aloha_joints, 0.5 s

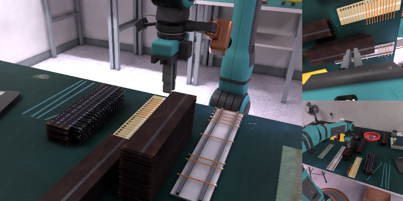R joints 12 -9 114 0 76 -98, 544 -100 166, -1 0 -100, -100 6 1, 10. Camera 1165 100 470, -82 -33 -47, -37 93 1
[0.201, -0.160, 1.983, -0.005, 1.321, -1.711, 0.09]

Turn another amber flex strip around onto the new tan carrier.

[0.016, -0.029, 1.947, 0.002, 1.224, -1.530, 0.09]
